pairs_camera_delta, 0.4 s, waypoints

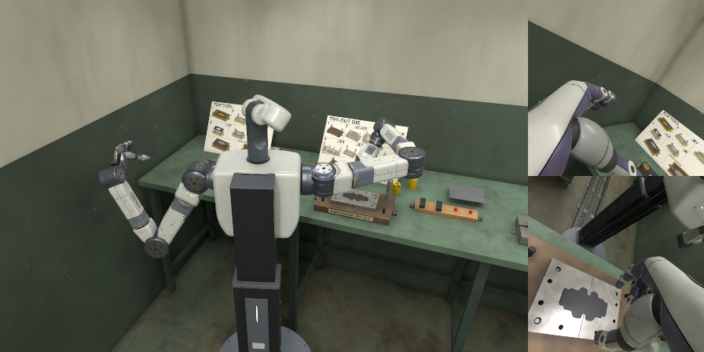R 450 -9 1809, -11 76 64, -63 45 -64, 44, tips 15 6 125, 15 87 125, 6 44 74, -10 40 66, -21 39 60. L -515 -104 1659, 57 -20 80, 75 53 -40, 96, tips 15 12 123, 21 -106 124, 4 -106 125, -13 -107 122, -28 -104 102. Base. Camera 1075, -3 -87 -50

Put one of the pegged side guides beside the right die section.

R: position x=+47 y=+14 z=+10 rotation rx=-2.0 ry=+30.8 rz=+2.7 grip=+1 thumb thumb_x=+0 thumb_y=+0 thumb_z=+0 index index_x=+0 index_y=-1 index_z=+0 middle middle_x=+0 middle_y=+0 middle_z=+0 ring ring_x=+0 ring_y=+0 ring_z=+0 little little_x=+1 little_y=+0 little_z=-1 | L: position x=+0 y=+0 z=+0 | base forward=+0 left=+0 turn_left=+0.0
